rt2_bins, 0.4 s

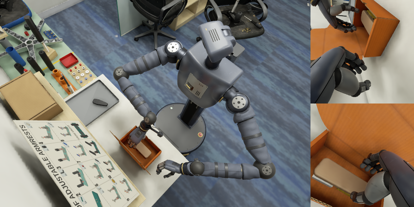R 511 -39 835, 1 0 -100, 100 3 1, 60, tips 15 9 125, 21 84 125, 4 85 125, -12 84 122, -27 86 109. L 533 196 857, 67 -1 -74, -2 100 -4, 23, tips 15 -28 124, 21 -66 125, 4 -66 126, -12 -67 122, -28 -70 110. Base. Camera 722 204 2015, -36 -28 -89, -71 70 7

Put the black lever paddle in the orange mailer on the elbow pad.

0 127 62 142 127 128 147 108 128 127 128 128 127 128 128 127 128 128 128 128 128 128 128 128 128 128 128 128 128 193 128 128 128 128 128 128 128 128 128 128 128 128 128 128 128 128 128 128
